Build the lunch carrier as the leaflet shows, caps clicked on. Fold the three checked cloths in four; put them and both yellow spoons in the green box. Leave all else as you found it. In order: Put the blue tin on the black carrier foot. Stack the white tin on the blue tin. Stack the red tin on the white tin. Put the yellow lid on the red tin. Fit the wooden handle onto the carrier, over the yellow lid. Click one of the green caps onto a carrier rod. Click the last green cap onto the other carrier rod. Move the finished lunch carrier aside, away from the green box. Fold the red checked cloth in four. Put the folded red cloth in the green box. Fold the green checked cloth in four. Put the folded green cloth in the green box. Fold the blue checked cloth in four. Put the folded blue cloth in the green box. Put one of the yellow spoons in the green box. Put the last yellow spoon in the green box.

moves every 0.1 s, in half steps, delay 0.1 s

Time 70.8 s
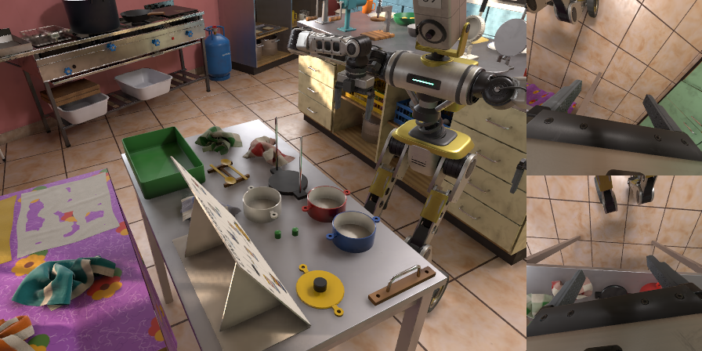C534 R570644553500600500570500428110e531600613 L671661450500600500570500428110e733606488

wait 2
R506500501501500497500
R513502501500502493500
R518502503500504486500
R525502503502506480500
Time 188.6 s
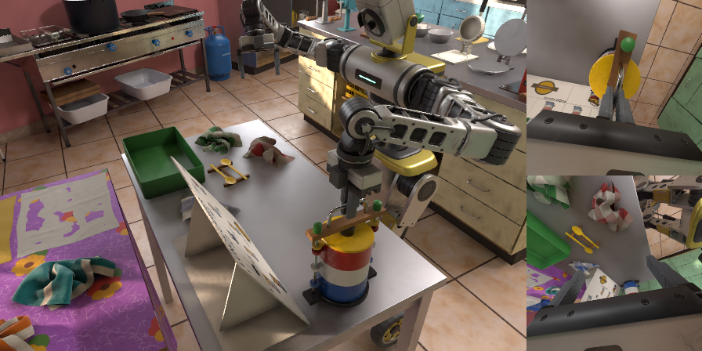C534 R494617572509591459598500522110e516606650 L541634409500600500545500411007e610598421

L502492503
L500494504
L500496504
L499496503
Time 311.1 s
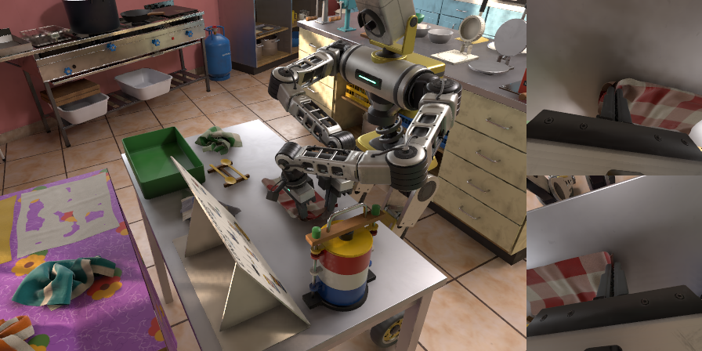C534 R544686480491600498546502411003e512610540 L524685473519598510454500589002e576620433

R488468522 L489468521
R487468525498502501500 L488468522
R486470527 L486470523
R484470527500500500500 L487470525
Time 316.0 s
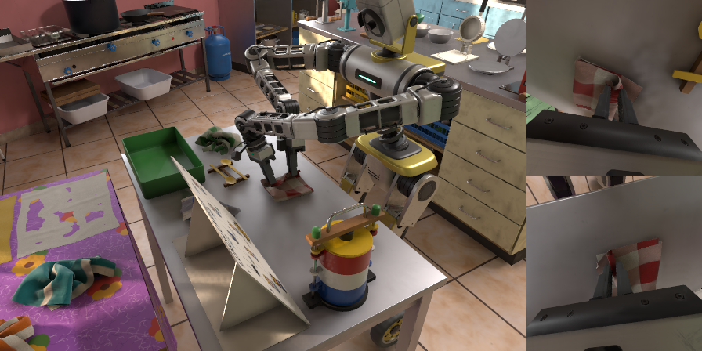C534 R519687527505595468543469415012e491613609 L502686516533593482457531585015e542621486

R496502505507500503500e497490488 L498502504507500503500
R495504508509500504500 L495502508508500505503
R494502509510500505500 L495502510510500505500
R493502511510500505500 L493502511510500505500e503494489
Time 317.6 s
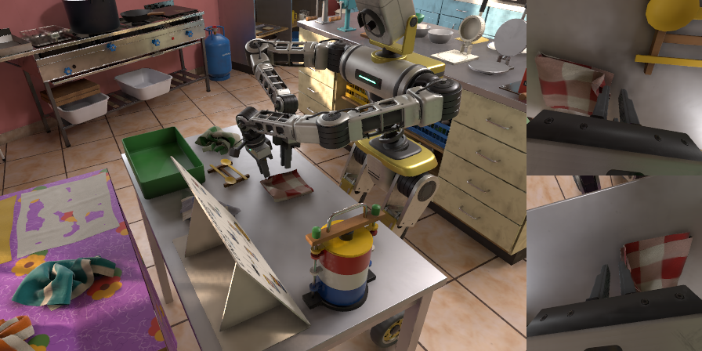C534 R514685538497599483545486412017e492608612 L496685527520598507455503589018e543622482

R496478505 L498478504
R498486504 L498484504503500501500
hold
R500498500
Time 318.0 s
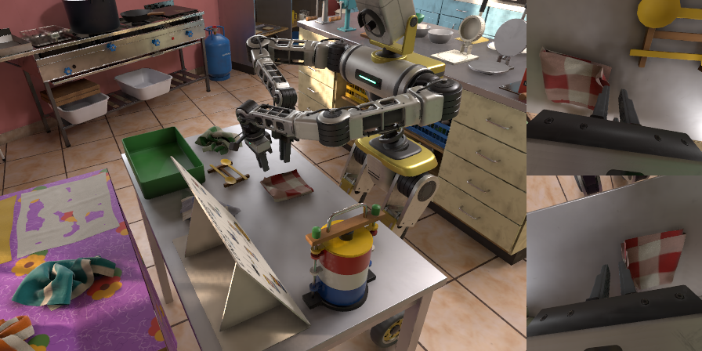C534 R513680539497599483545486412017e492606614 L496680528519598509455500589018e543620481

hold
hold
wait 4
R500496500503500501503 L505492497502494499503
R502494499506500501505 L509480492502490496507
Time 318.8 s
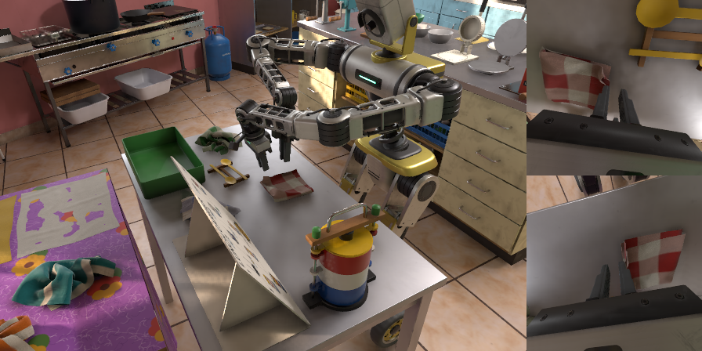C534 R513680539497599484545486412018e492606614 L496680529519598510455500589020e543620481

R502488499509500504500 L515464483503482493500
R503484501512500504503e494478468 L522454479505474492505e509482454
R506482499514500503500 L529450475506470491500e519476439
R507484496514500503503 L534448472509470492504e524484433
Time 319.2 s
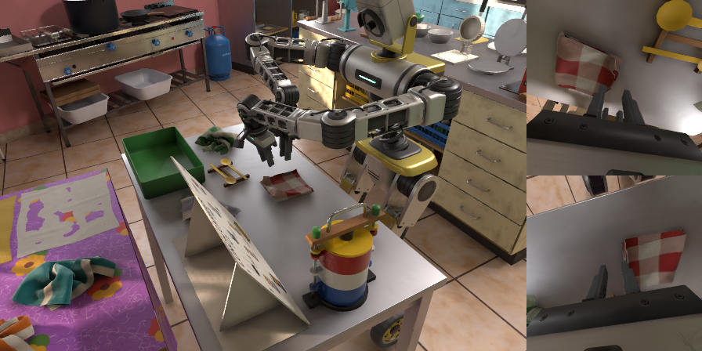C534 R514677539495599491545494411025e491603610 L500671525521596516441500581030e544617473

R507486489510500501500 L539454468511468491500e533494428
R508490483 L547462466511468491503
R509496480502500499500 L550468464512468493500
R511496479502500499505 L552470463512468493504
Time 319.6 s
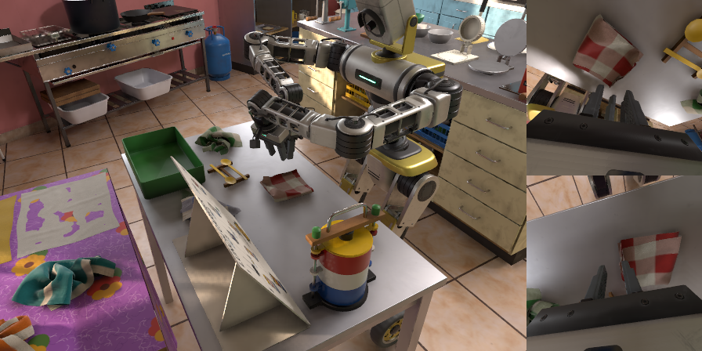C534 R515674536494600497545500411028e490600602 L509662518522593528423498564037e551615458

R511496476 L554472462514470492500
R510496478502500499503 L553472460514470492503
R510496478 L553470460512468493500e569498436
R510496478 L552470463512468493504e573496440
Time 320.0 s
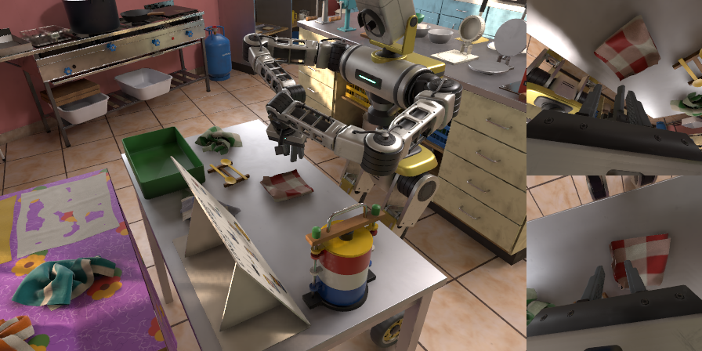C534 R517673532495600498545501411036e490600596 L520656509518589542410497544044e564616442

R510498478499500498500 L551470461512470493500e578496444
R510498478501500497504 L551472461515470493500
R510498470 L549472462513470494500
R506502464502502499500 L549476462513468494500
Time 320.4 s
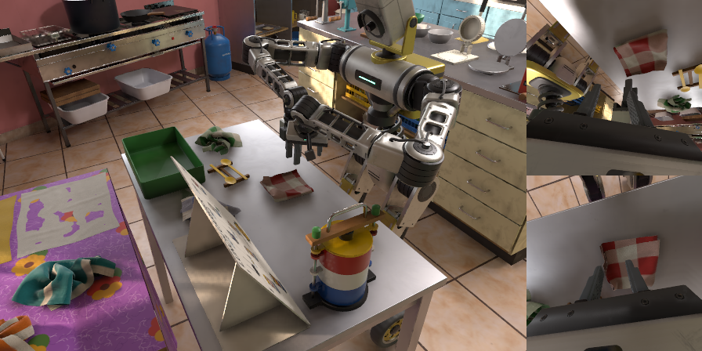C534 R519673526496600499545500411040e490600590 L532649500510584554402499520048e581616429

R504506457503504498500 L547480461512468497500
R502510450504504500503 L545484463513470499503
R499512446e510504444 L543484464513470501500
R499512446503502501500e513502445 L543486464513468501500
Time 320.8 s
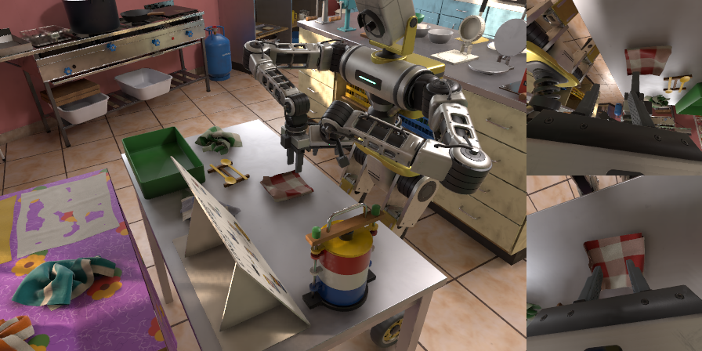C534 R520674516497600501543502410043e491601580 L542645492497578563400499496051e601616422

R499512449504504500500 L543486466513470501500
R498512452504504500500 L539488468512474500500
R498508463 L527490476509480499500
R500504477500502500500 L517494485504488500500
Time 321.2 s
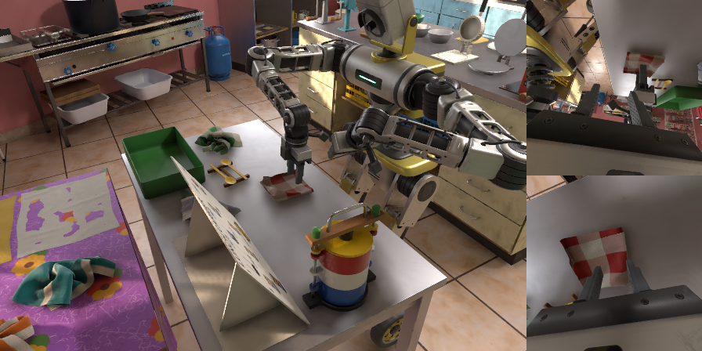C534 R520677505498600505541505409043e494603568 L550642484482572567403500475051e624613421

L507496493503494501500
hold
R500500500
hold
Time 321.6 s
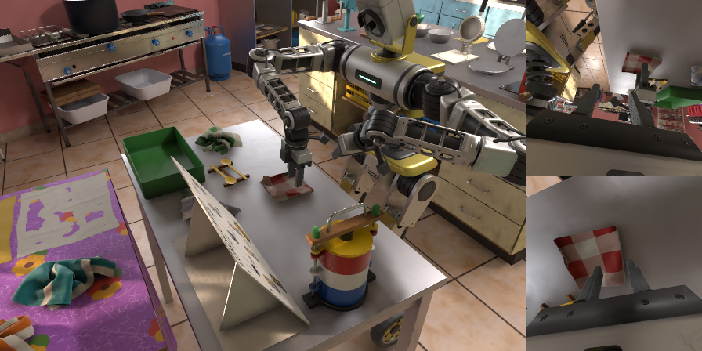C534 R520677503498600505540505409043e495604566 L552641483479571567404500470051e631612422

R500502500
R501510497
R502518496500502500496
R503530493500504500500
R502540492500504500500
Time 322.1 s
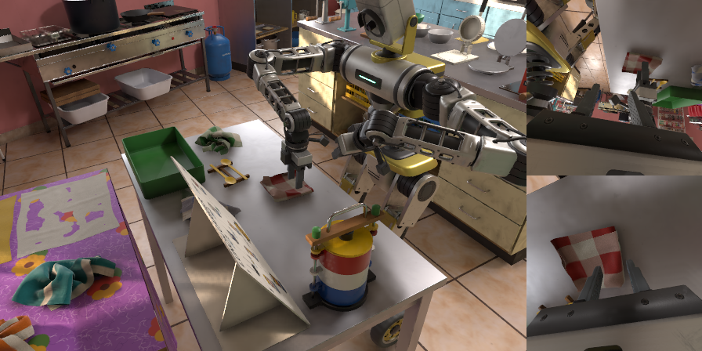C534 R520679503498600505540505408039e495605565 L552641483479571567404500471051e630612422

R501540494
R501534497500502500500
R501522497500502500500
R502512499
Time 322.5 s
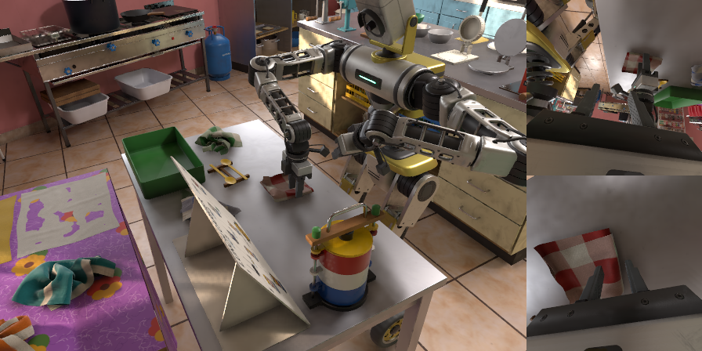C534 R520687502498600505538505408039e496610563 L552641483479571567404500471051e630612422

R500506500
hold
hold
hold
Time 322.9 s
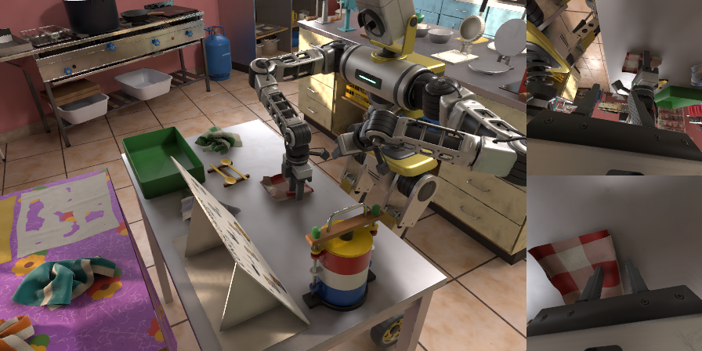C534 R520689502498600505537505407039e496611562 L552641483479571567404500471051e630612422

hold
R500502500
R500504500
hold
R499502503500500500493
hold
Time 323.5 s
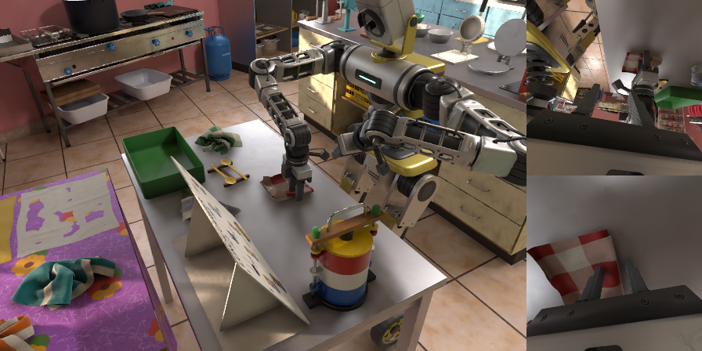C534 R520690502498600505537505407039e496612562 L552641483479571567404500471051e630612422

R498500504500500500487
R499500506
R499500506500500500482
R498500504
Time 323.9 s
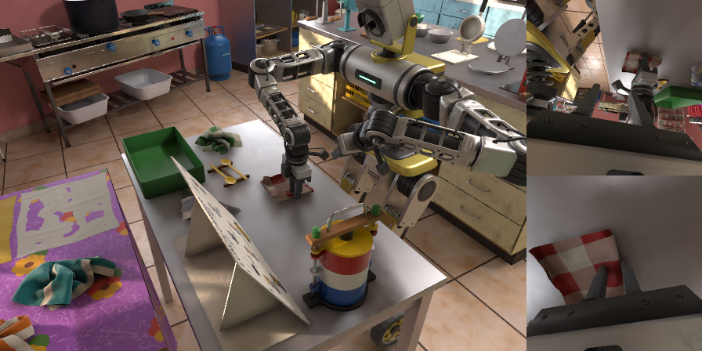C534 R520690503498600505537505407021e496612563 L552641483479571567404500471051e630612422

R496500505500500500491
R497502507
R499504506500500500497
R499504506
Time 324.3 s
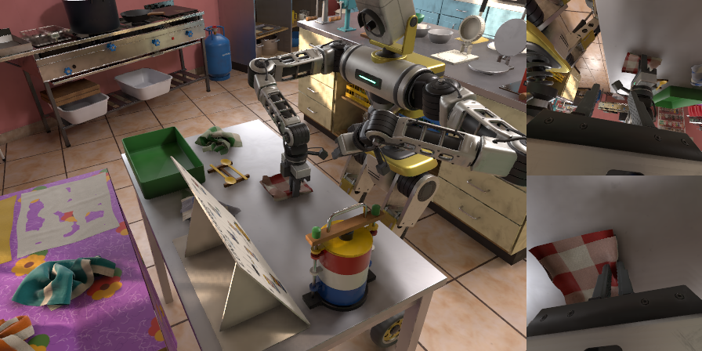C534 R519690504498600505537505407010e495611564 L552641483479571567404500471051e630612422

R499502506500500500495
R499504506500500500495
R498504504
hold
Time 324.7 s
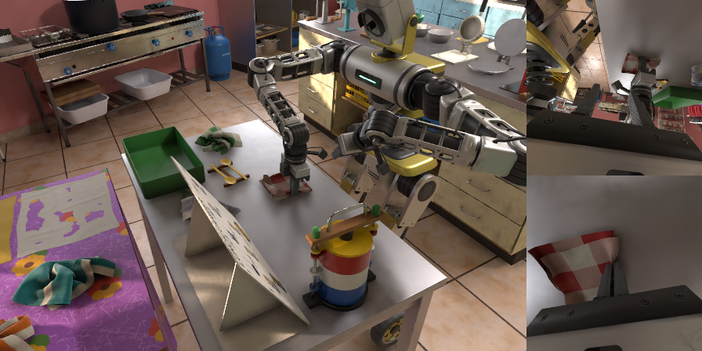C534 R519690505498600505537505407003e495612565 L552641483479571567404500471051e630612422

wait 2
R499500503
R499494503499500498500
R498486501
R498476501496500498500
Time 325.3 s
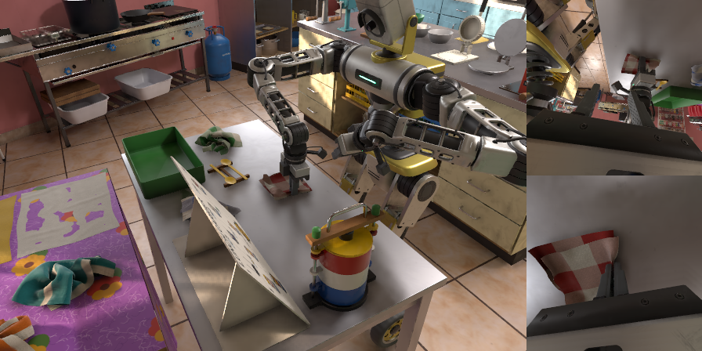C534 R519690505498600504537505407003e494611566 L552641483479571567404500471051e630612422

R499472503496500498500
R498470504496500498500
R495468508496500498500
R495468510
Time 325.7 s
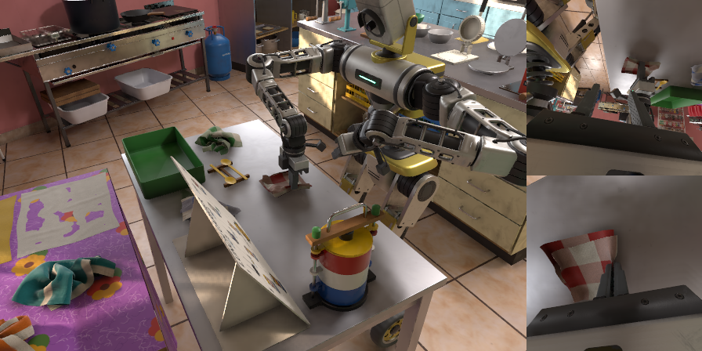C534 R518684506500600502538502407003e493609569 L552641483479571567404500471051e630612422

R494466513
R494466513
R492468514
R493472511
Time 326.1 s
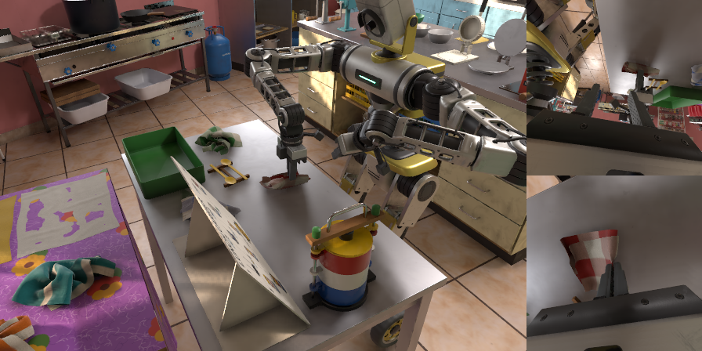C534 R517677508500600501538500407003e492605574 L552641483479571567404500471051e630612422

R496478509
R497486507
hold
hold
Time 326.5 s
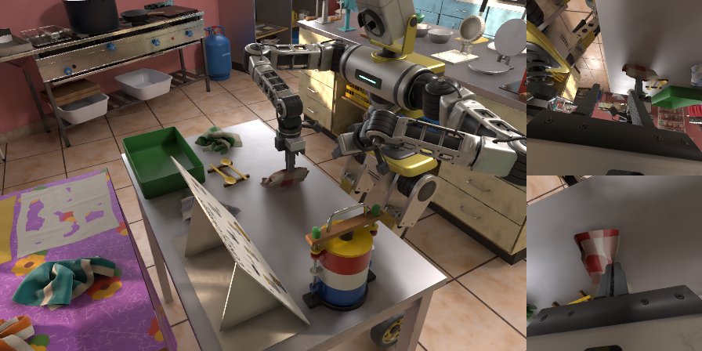C534 R516672511500600501537500407003e491602577 L552641483479571567404500471051e630612422

R500500500
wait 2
R498496501
R498490504
R496480509e499482513
R494474513
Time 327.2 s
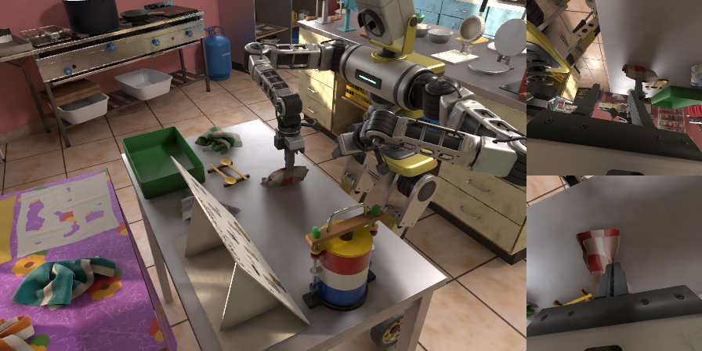C534 R516671511500600501537501407003e491602577 L552641483479571567404500471051e630612422

R491466515
R490460518
R486456523
R483454525498500501500
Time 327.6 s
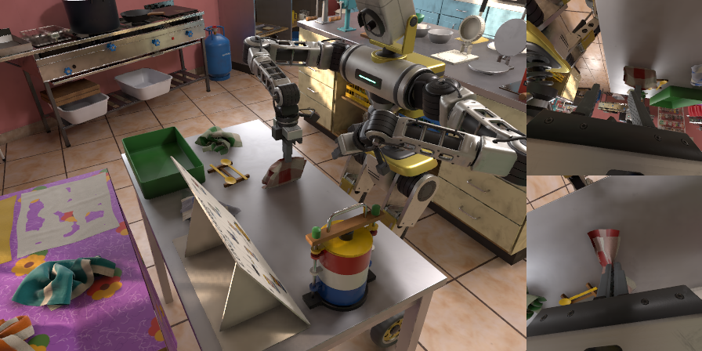C534 R514663514500600501537500407003e491597582 L552641483479571567404500471051e630612422

R479454527
R476456529
R471456530
R467458530
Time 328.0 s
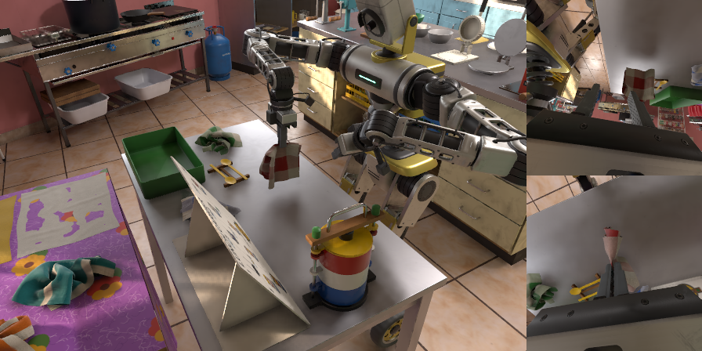C534 R510653520500600500538500407003e491593590 L552641483479571568404500471051e630612422

R464460532
R463466535e507484541
R460470534
R458472535
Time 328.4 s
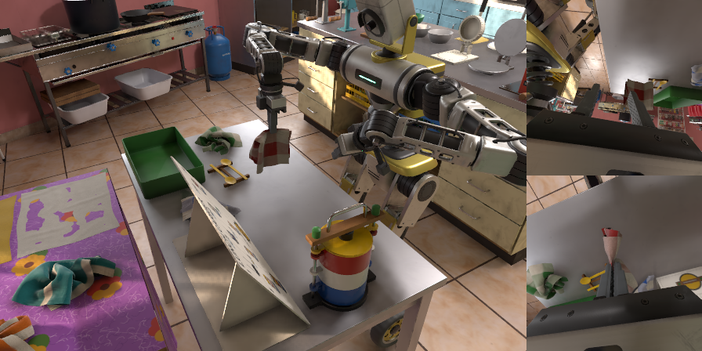C534 R502645528500600500538500407003e492590599 L552641483479571567404500471051e630612422

R456476535
R457480534499500503500
R464484529
R471488525
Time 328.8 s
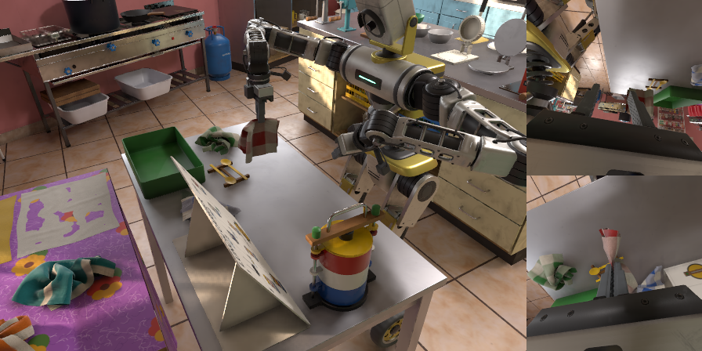C534 R493639535499600499537500407003e493590608 L552641483479571567404500471051e630612422

R477492517
R485494510
hold
hold
